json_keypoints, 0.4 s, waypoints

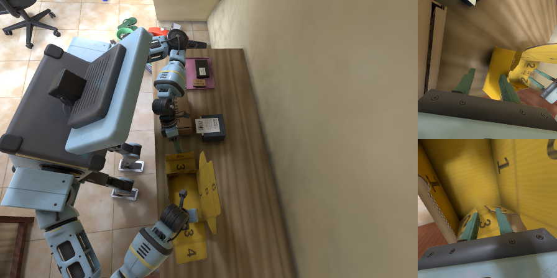R 499 -266 72, 26 6 -96, 94 24 26, 36. L 409 34 73, 35 -51 -79, 25 -76 60, 54. Base. Camera 467 -295 1022, 8 38 -92, 99 9 12
{"right": {"points": [467.9, -273.0, 187.6, 472.2, -272.6, 64.5, 525.0, -259.2, 79.2]}, "left": {"points": [366.5, 95.1, 167.4, 417.6, 6.0, 95.3, 399.6, 62.0, 51.0]}, "base": [0.0, 0.0, 0.000]}

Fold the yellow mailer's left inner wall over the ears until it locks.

{"right": {"points": [468.6, -273.5, 175.6, 472.7, -272.3, 52.3, 525.8, -259.0, 67.3]}, "left": {"points": [403.1, 44.4, 167.6, 437.2, -57.7, 103.1, 423.0, -4.5, 53.7]}, "base": [0.0, 0.0, 0.001]}
